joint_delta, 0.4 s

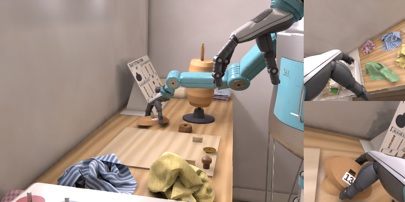R joints 16 44 6 67 25 -60 53, 458 -614 804, 10 18 -98, 44 -89 -12, 92, tips 15 -9 124, 21 98 125, 4 100 125. L joints 60 67 -20 131 73 -104 47, 409 319 1169, 0 0 -100, -100 0 0, 96, tips 15 12 123, 21 -106 124, 4 -106 125. Torso joints 345. Base. Camera 685 982 1289, -13 -96 -24, -99 13 2

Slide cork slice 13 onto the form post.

R500500500500500500500479t500516502i500493501m500494500 B500500500
